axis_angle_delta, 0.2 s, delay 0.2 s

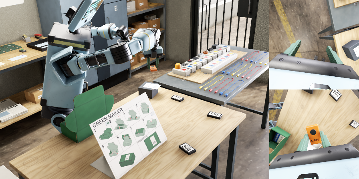R 514 -175 336, -1 7 -100, 100 -1 -1, 39. L 457 443 219, 34 6 -94, 19 -98 1, 89. Base. Camera 204 -1870 1021, 10 89 -44, 99 -14 -5

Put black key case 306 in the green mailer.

right position: 0.0 0.1 0.0; rotation: -0.84 0.03 -0.55 0.1; gripper: 3.4
left position: 0.0 0.1 0.0
base: 0.1 0.1 -2.2
